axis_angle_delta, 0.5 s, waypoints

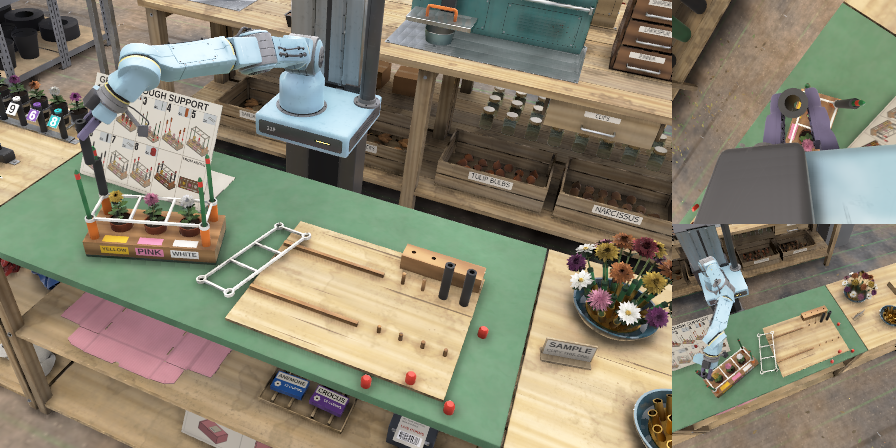R 840 -158 362, 53 -49 -69, -69 -73 0, 21. Base. Camera 1702 762 1064, -73 -27 -63, -39 92 5

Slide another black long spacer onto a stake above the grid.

position: 0.5 -3.9 -1.1; rotation: -0.10 -0.28 -0.95 0.5; gripper: 0.0
base: 0.0 0.0 0.0
